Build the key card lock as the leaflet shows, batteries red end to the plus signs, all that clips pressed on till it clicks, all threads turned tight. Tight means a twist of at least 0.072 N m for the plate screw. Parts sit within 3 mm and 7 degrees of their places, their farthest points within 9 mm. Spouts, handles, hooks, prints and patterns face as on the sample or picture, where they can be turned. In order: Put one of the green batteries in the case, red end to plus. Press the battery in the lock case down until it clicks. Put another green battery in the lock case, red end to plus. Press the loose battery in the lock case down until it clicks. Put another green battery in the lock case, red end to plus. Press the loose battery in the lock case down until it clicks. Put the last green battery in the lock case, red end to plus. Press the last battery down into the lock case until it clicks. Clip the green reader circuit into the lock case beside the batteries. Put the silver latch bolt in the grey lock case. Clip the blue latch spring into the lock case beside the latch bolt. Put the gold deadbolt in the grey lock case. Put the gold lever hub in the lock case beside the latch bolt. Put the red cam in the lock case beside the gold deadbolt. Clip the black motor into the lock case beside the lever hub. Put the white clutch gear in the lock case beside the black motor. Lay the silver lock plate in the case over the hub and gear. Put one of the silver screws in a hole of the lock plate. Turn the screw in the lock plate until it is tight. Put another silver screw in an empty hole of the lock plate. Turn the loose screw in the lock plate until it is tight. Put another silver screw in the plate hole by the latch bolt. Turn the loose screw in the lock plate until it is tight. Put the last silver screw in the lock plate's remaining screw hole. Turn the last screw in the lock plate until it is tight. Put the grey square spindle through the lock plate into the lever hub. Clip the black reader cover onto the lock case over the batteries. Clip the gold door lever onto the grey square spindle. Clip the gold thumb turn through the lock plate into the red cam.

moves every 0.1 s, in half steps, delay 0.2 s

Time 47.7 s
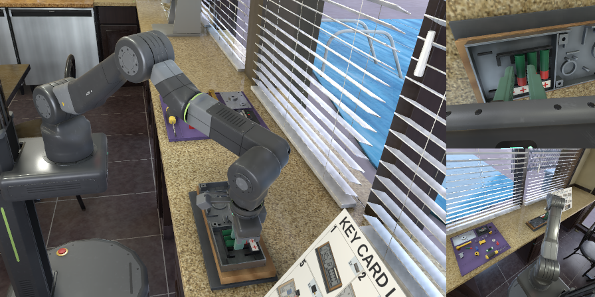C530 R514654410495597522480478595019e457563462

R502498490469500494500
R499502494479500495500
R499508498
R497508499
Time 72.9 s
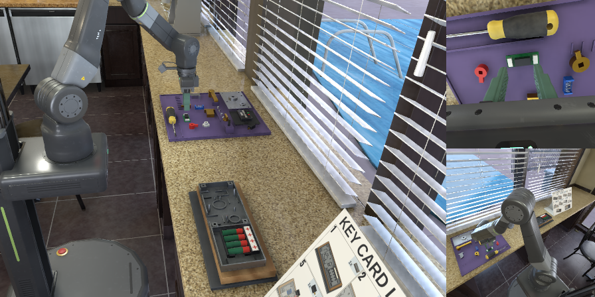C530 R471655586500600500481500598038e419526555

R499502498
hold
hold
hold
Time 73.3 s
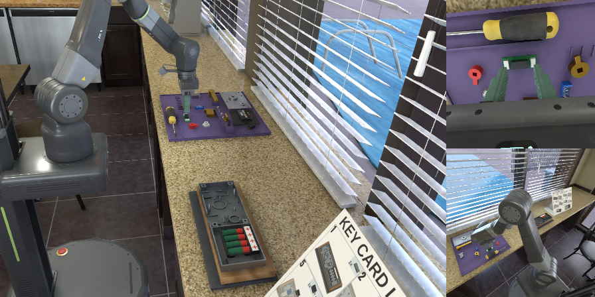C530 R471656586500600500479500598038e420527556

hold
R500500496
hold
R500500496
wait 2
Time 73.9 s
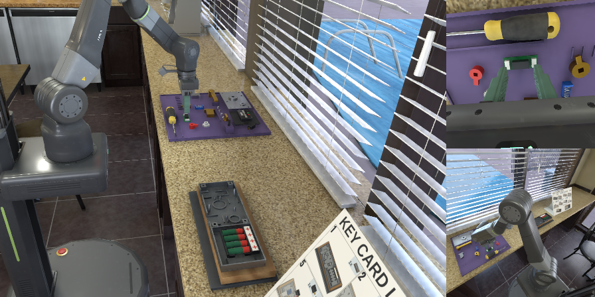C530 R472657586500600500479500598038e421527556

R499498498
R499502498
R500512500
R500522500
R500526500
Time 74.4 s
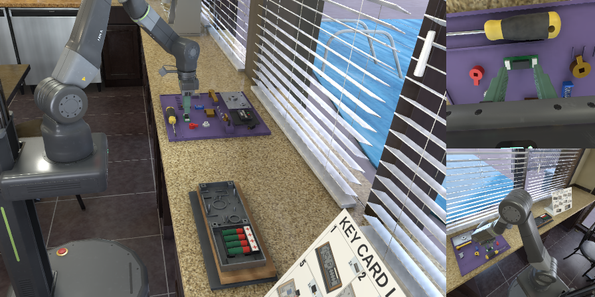C530 R472657586500600500479500598038e421527556

R499522498
R498516496
R499510498
hold
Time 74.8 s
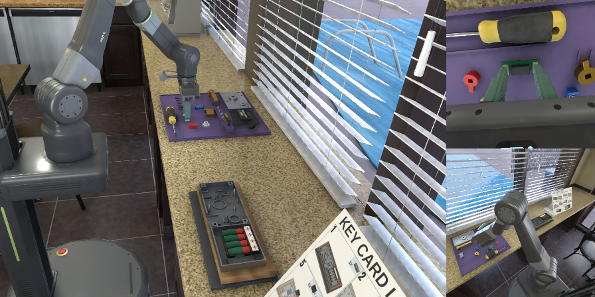C530 R472663586499600500479500598038e424530559

hold
hold
R498498496500500500463
hold
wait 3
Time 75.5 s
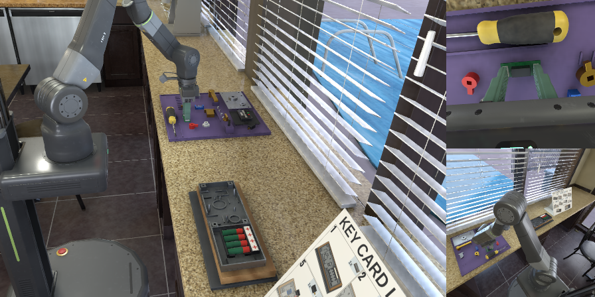C530 R472663586499600500479500598038e424530560

hold
hold
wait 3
R499482498
R499466498
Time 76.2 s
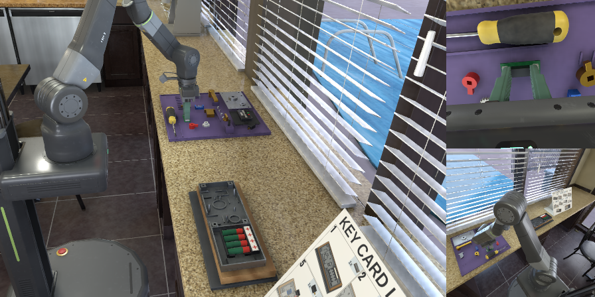C530 R472663586499600500479500598027e424530560

R501452493502504499500
R503448480500510500500
R509448452500516500500
R515454426500522500500
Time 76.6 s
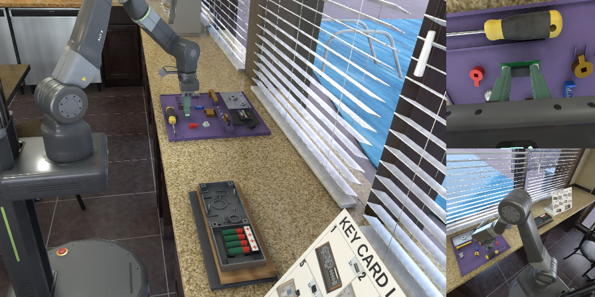C530 R472656585500600500481500598027e421527556

R521470403500524500500
R522486393499524498500
R523496390499526498500
R524498392497526499500
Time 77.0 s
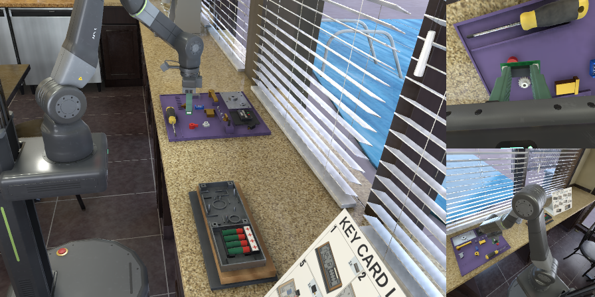C530 R477648566500600501499499600027e418521542

R524500392498526501500
R523500390500524500500
R523500390499524498500
R524498392497526499500
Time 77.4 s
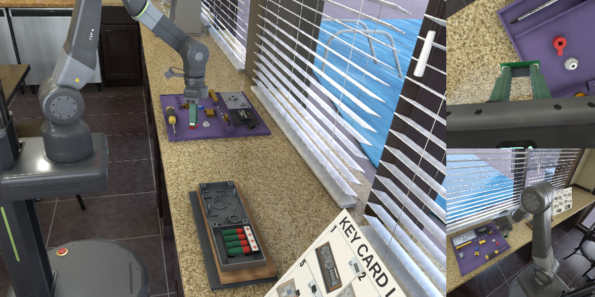C530 R481648545500600501516499599027e420520535

R524500392498526501500
R524500392500524500500
R524500392499524498500
R524498392497526499500
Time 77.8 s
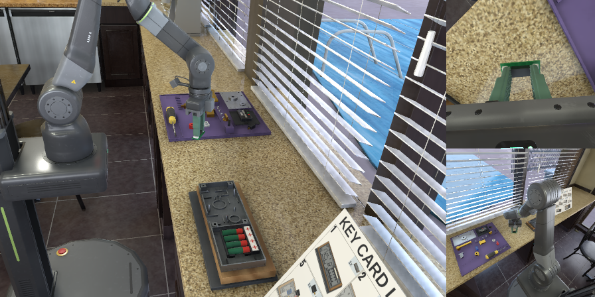C530 R488648519500600501537499593027e425521524

R524498392498526501500
R524500392498526501500
R522500393499524498500
R522500393499524498500
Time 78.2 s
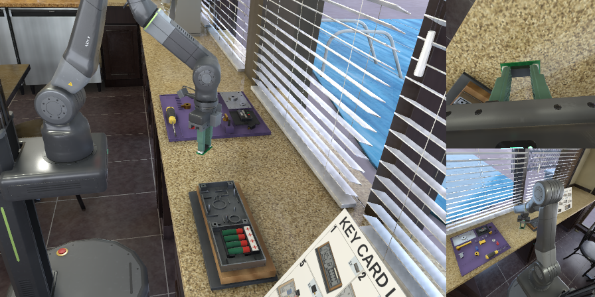C530 R493648495500600501554500584027e431523514

R522498393497526499500
R522498393498526501500
R523498395500524500500
R523500395500524500500
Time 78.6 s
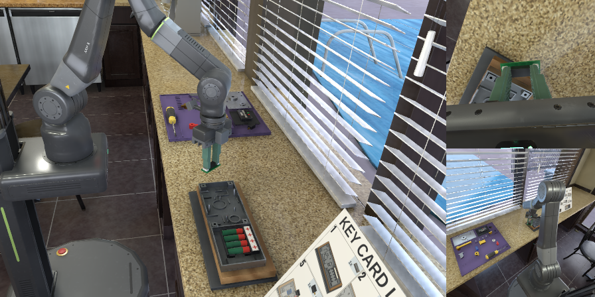C530 R498648475500600500567500574027e435526506

R522500393497526499500
R522498393497526499500
R523498395499526498500
R523498395499526498500
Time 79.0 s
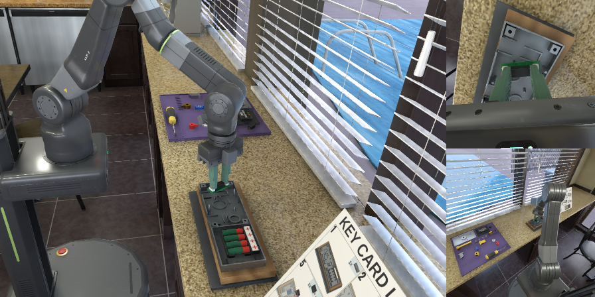C530 R504648449500600500581500558027e443534491

R523498395500524500500
R521498396498524501500
R520498397497524499500
R520498401499524498500
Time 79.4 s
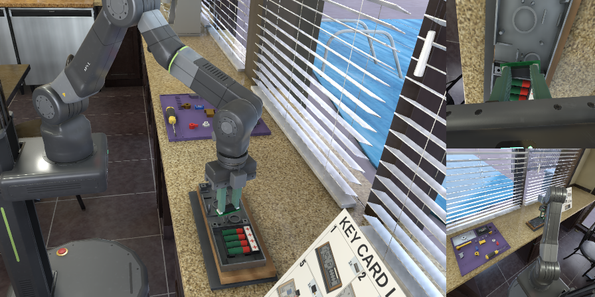C530 R510648425500600500591500542027e449544479

R519500413500522500500
R517504425500518500500
R513506439499514498500
R507508453497512499500
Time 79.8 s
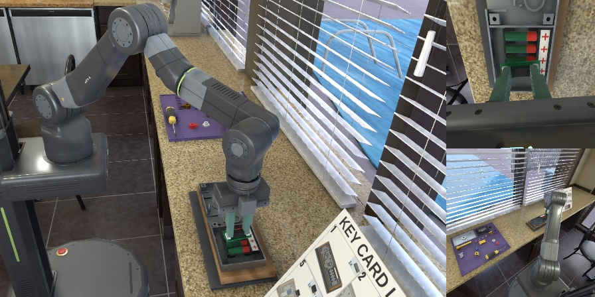C530 R514649406500600501596500526027e454556467

R502512474
R502516492500502500500
hold
R498502501
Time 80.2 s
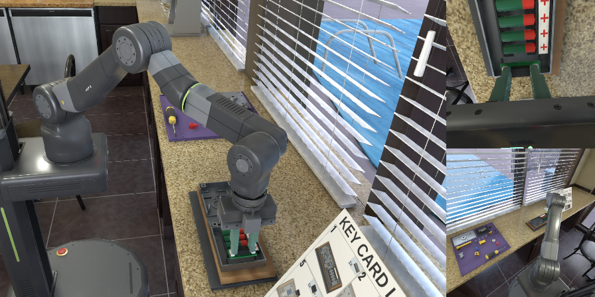C530 R516651399500600500598500521027e456561463

R496498502499500498500
hold
hold
hold
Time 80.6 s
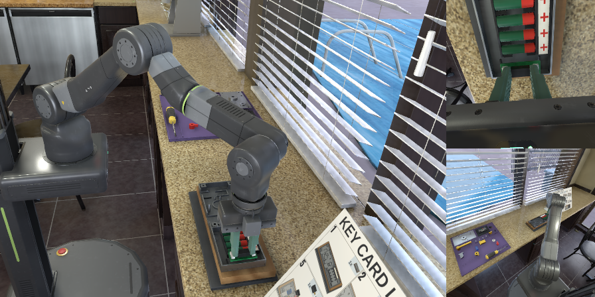C530 R516652399500600500598500521027e456562463

hold
R497498504
hold
R497496504
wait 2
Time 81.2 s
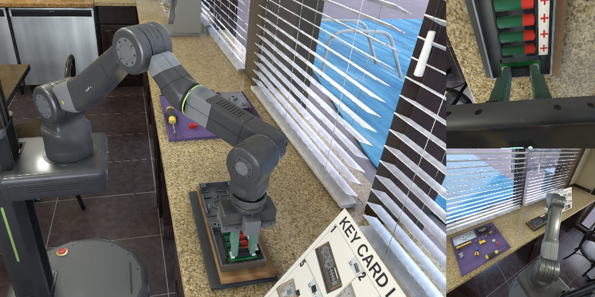C530 R516652399500600500598500521027e456561463

hold
R496504502
R496508502
R498512501
R498514501
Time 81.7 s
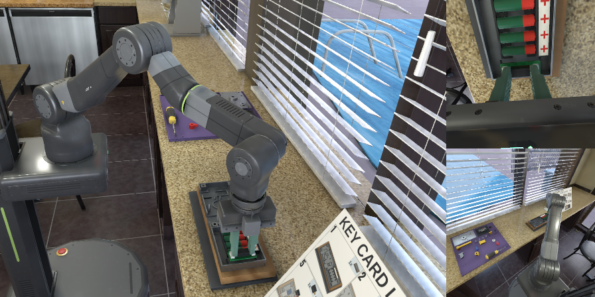C530 R516653399500600500598500521027e456562463

R498516501
R498514501
hold
R496500502
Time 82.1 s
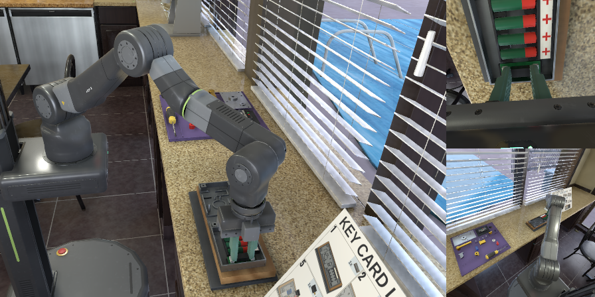C530 R516656399500600500598500521027e457563463

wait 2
R496510502
R496518502
R496526502
R497534504
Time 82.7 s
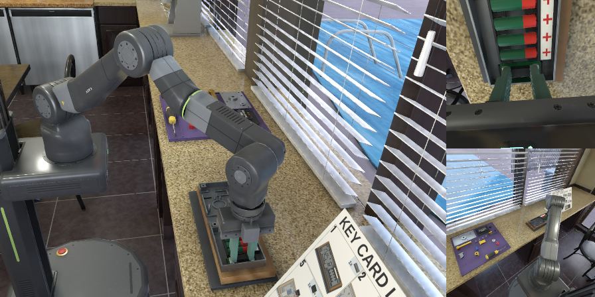C530 R516657399501600500598499521027e457563462

R497540504
R497546504
hold
hold
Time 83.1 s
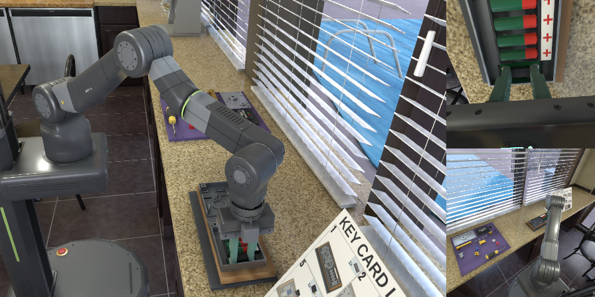C530 R516657399501600499598499521027e457564462

R496532502
R496520502
R496510502
R496502502
R496498502
